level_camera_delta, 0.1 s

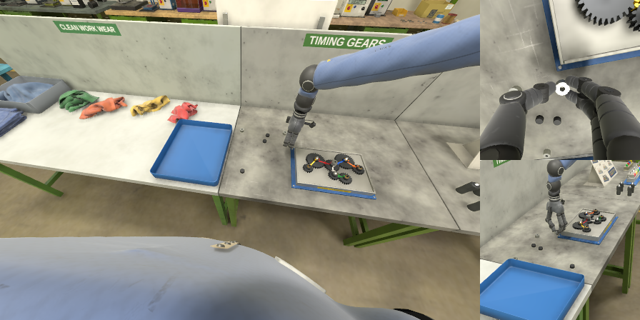R 271 657 600, 0 100 1, -40 0 -92, 16, tips 0 -18 176, 15 19 178, -15 21 178. Base. Camera 714, 0 81 58, 100 0 0

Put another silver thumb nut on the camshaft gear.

R515485487500463500485t500515494i500490496m500487496 B500500500
